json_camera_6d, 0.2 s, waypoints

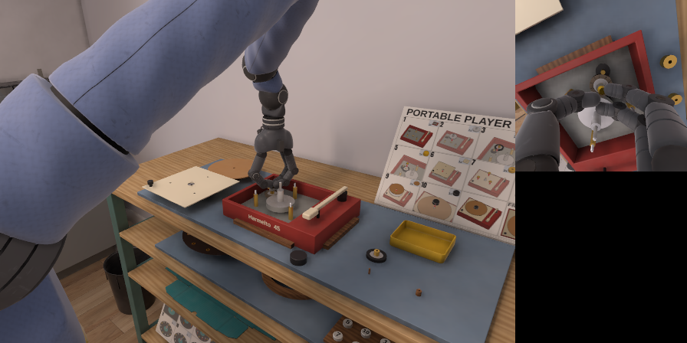R 47 43 1030, 2 92 39, 92 -17 36, 0, tips 0 -13 159, 15 14 164, -15 2 157. Base. Camera 506, -3 -92 -39
{"arm": {"position": [0.047, 0.043, 1.030], "rotation": [-0.401, -0.346, 0.848, 0.916, -0.174, 0.361], "gripper": 0.000, "thumb": [0.000, -0.013, 0.159], "index": [0.015, 0.014, 0.164], "middle": [-0.015, 0.002, 0.157]}, "base": [0.000, 0.000, 0.000]}

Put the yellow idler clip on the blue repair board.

{"arm": {"position": [0.048, 0.042, 1.029], "rotation": [-0.401, -0.346, 0.848, 0.916, -0.174, 0.362], "gripper": 0.000, "thumb": [0.000, -0.005, 0.154], "index": [0.015, -0.002, 0.155], "middle": [-0.015, 0.002, 0.157]}, "base": [0.000, 0.000, 0.000]}
